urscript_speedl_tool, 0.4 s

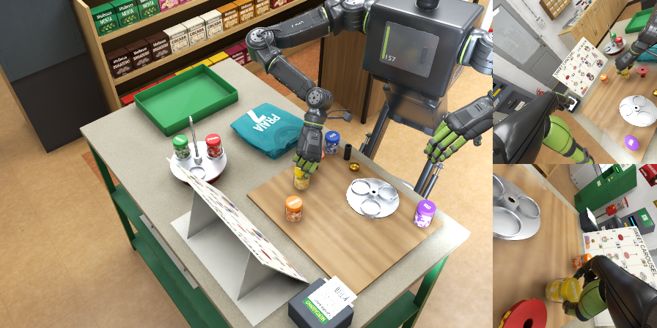R 119 1051 961, -34 94 -1, 2 -1 -100, 27, tips 15 17 124, 15 75 125, 6 44 66, -9 41 58, -21 39 53. L 429 753 743, 0 100 0, 98 -1 21, 96, tips 15 12 123, 21 -106 124, 4 -106 125, -13 -107 122, -28 -104 102. Base. Camera 1955, -4 73 69, 100 6 0

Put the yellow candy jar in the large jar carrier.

speedl(in_tool([-0.114, -0.008, -0.067, 0.08, 0.00, 0.19]), a=5) # right
rq_move(223) # right
set_thumb([0.000, 0.000, 0.000]) # right
set_index([0.000, 0.000, 0.000]) # right
set_middle([0.000, 0.000, -0.006]) # right
set_ring([-0.002, 0.002, -0.003]) # right
set_little([-0.001, 0.003, -0.002]) # right
speedl(in_tool([0.000, 0.000, 0.000, 0.00, 0.00, 0.00]), a=5) # left
rq_move(0) # left
set_thumb([0.000, 0.000, 0.000]) # left
set_index([0.000, 0.000, 0.000]) # left
set_middle([0.000, 0.000, 0.000]) # left
set_ring([0.000, 0.000, 0.000]) # left
set_little([0.000, 0.000, 0.000]) # left
set_base([0.000, 0.000, 0.000])
